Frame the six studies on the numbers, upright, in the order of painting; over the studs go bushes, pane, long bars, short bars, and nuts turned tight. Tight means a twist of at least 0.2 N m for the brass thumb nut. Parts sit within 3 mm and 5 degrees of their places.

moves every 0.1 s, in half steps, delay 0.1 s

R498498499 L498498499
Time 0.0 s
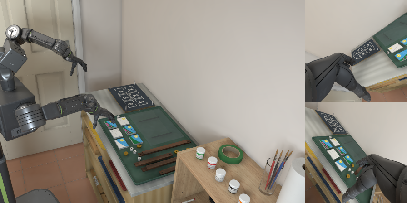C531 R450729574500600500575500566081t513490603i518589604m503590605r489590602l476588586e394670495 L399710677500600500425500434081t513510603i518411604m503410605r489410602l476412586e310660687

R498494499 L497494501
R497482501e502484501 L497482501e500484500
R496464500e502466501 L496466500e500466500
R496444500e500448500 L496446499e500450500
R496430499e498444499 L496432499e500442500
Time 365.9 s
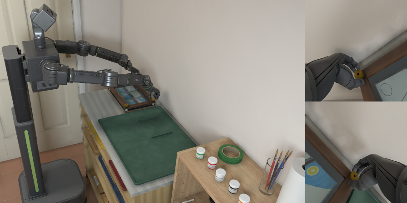C531 R516772712500600500581500559025t512520604i520557605m504558604r492533550l482534545e449703646 L480772781500600500420500440025t513480604i520441605m506443605r492467550l482467546e387708766

Rl500500501 Lt500503500i500499500m500498500l500500501
Rt500499500m500501500r500500502l500499502 Lt500501500m500498500r500500502l500500501
Ri500501500l500499503 Ll500500501
Rm501502501l500500503 Ll500500501
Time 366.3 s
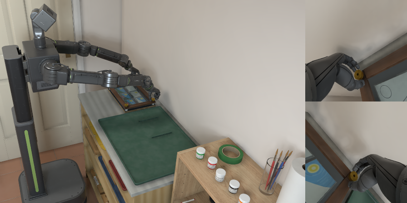C531 R516772712500600500579501561029t512518604i520559605m504559604r492533551l482533547e448704646 L480772781500600500421500439031t513483604i520440605m506440605r492467553l482467547e388708766

Rt501503500i500498500m501499501r499501504l500500503 Lt500497500i500502500m500502500r499499502l500500503
Rt501505500i500496500m501496500 Lt500495500i500504500m500504500
Rm500495500
Rt500502500i500496500m500495500r500500501 Lt499496500i500504500m500504500r500500501
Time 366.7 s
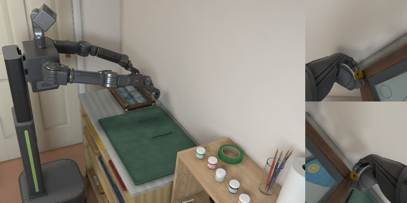C531 R516772712500600500579501561024t512520604i520557605m505557605r491534555l482533550e448704646 L480772781500600500421500439025t513480604i520442605m506442605r491466555l482467550e388708766

Rt500499500i500496500m500495500 Lt499496500i500504500m500504500
Ri500496500m500495500 Lt500501500i500504500m500504500
Rt500501500i500501500m500499500 Lt500500499i500501500m499500500
Rt501510498i500497499m500497498r500500499l501500499 Lt501491498i499502499m500502499r500500499l501500499
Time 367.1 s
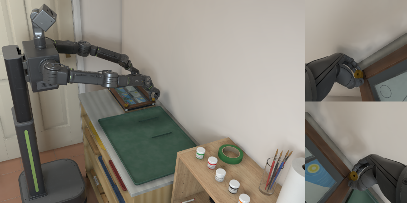C531 R516772712500600500579500561022t512519604i520554605m505553606r491534556l482533550e448704646 L480772781500600500421500439021t513479605i520446605m506445605r492466556l482467550e388708766

Rt502518496i499494498m499493497r500500497l501500498 Lt501483495i499505498m500505497r500500497l501500498
Rt502522493i499491497m499490495 Lt502478493i498509497m500509496
Rt502520494l501500498 Lt501480494l501500498
Rt503520494i498489497m500489496r500500498l501500498 Lm499509497r500500498l501500498
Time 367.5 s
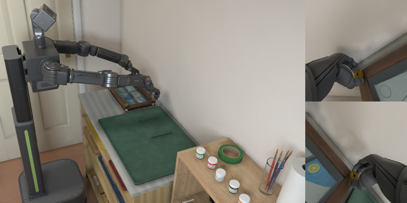C531 R516772712500600500579501561018t512523604i520554605m505553605r492534553l482533548e448704646 L480772781500600500421500439018t513476604i520446605m506445604r492466553l482467548e388708766

Rr500500498 Lr500500498
Rr500500498l500500498 Lr500500498l500500498
Rr500500498l500500498 Lr500500498l500500498
R491498496 L494498500
R487498495t503520493r500500498l500500498 L488498498r500500498l500500498
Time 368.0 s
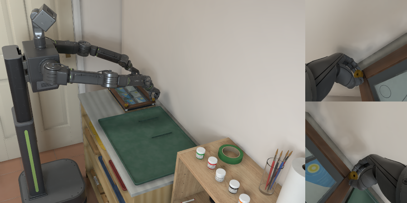C531 R516772712500600500579500561017t512523604i519553605m505552605r492534551l482533545e449704646 L480772781500600500421500439018t513476604i519446605m505446605r492466550l482467545e388708766

R476498489 L478498491e489492517
R463498484 L465498485
R451496477m499488495r500501499l500501499e513468454 L453496478t500483494i499510497m500510496r500499499l500499499
R444498472 L445496475
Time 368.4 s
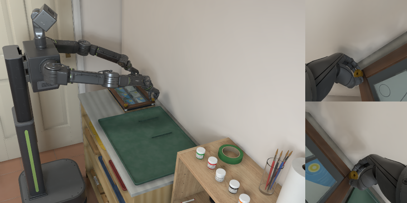C531 R514772711500600500579500561017t512524604i520554606m505553606r492533549l482533544e450700641 L478772780500600500421500439017t513474604i520445605m505444605r492466549l482467544e384706770

R441498471 L442498471
R441498469 L444498472
R443498470t502518494i499488496r500501499l500501500 L444498472r500499499l500499499
R444498472 L444498472
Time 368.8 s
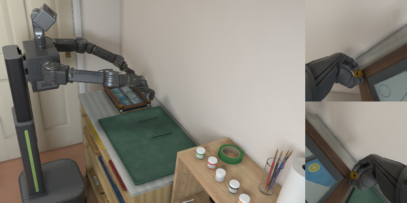C531 R506772707500600500579500561017t513524604i520554606m504553606r492534548l482534543e452695632 L470772776501600500421501439017t513475604i520445605m505444605r492466548l482466543e378705777

R446498473 L446498473
R452498475e501490468 L452498475
R460498480t501518494r499501499e500492477 L462498481
R473498487500500500500e500494489 L475498486e491496507
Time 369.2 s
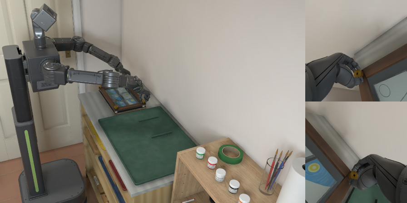C531 R498772703500600500579500561017t513524604i520554605m504553606r492535548l482535543e452694626 L462772772501600500421501439017t513475604i520445605m505444605r492465547l482465542e373705781

R484498492 L486498492e499494502
hold
L494498498
hold
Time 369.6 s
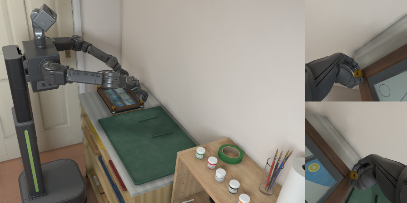C531 R496772702500600500579500561017t513524604i520554605m504553606r491536547l482535543e452693625 L461772771500600500421500439017t513474604i520445605m505444605r492465547l482465542e372704781

hold
Rt500509498i499494498m500494498 Lt500492498i499506499m500506498
Rt500499500i500499500m500499500 Lt500501500i500501500m500501500
Ri500501500m500501500 Li500499500m500499500
Rt500498500i500501500m500501500 Lt500502500i500499500m500499500
Rt500498500i500501500m500501500 Lt500502500i500499500m500499500
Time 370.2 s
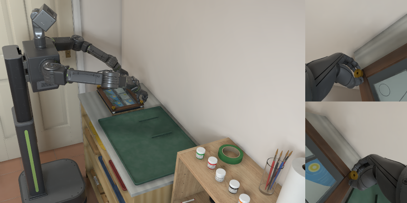C531 R496772702500600500579500561021t513522604i521557606m504555606r491536547l482535543e452693625 L460772771500600500421500439021t513476604i521442606m505441606r492465547l482465542e372704781

Rt500497500i500502500m500502500 Lt500503500i500498499m500498499
Rt500496500i499504499m500506499r500499503l500500501 Lt500504500i499497499m500497499
Ri499504499m501507498l500498505 Lt500503500
Ri499502500m501504499r500499506l500499503 Lm500499500
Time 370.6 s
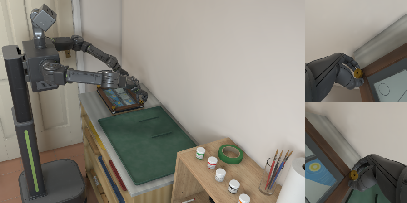C531 R496772702500600500579500561029t512519604i520560605m504560605r491535549l481534545e452693625 L460772771500600500421500439028t513479604i520439605m505438605r492465547l482465542e372704781

Rm501501500r500499504 Lt500502500i500501500m500501500r500500501l500500502
Rr500500503l501500501 Li500501500r500501505l500501502
Rm500499500r500500502 Lr500500504l500502505
Lt500501500r500501503l500501503
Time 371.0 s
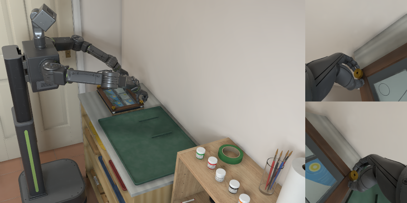C531 R496772702500600500579500561031t512518604i520561606m505562605r491534553l482533547e452693625 L460772771500600500421500439029t513481604i520440605m505439605r492465551l482466545e372704781

Rl500500501 Lr500500502
Rr500500501l500500501 Ll501500501
Rl500500501 Lr500500504l501501503
Rl500500501 Lr500500502l500500501
Rr500499501l500500501 Ll500500501
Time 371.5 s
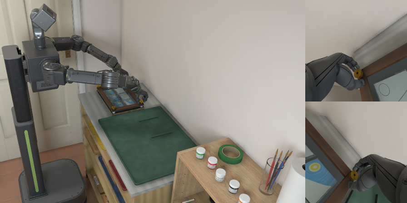C531 R496772702500600500579500561031t512518604i520561606m505561605r491534555l481533549e452693625 L460772771500600500421500439029t513482604i520440605m505439605r492466555l482467549e372704781

R498498499 L498498499r500500501l500500501
R500498500l501500501 L500498500
hold
hold
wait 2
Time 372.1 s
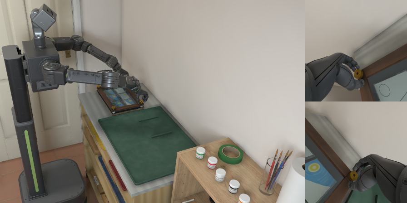C531 R496772702500600500579500561031t512518604i520561606m505561605r491533556l482533550e452693625 L460772771500600500421500439029t513482604i520440605m505439605r492466556l482467550e373704781

R497500501500484500500 L500498500500486500500
R497500501500466500500 L501498503500468500500
R497500501499444502500 L501498503500444500500
R498498499500426500500 L499500502500424500500e551504457
R500496500500414500500 L498500499502412501500e566486444
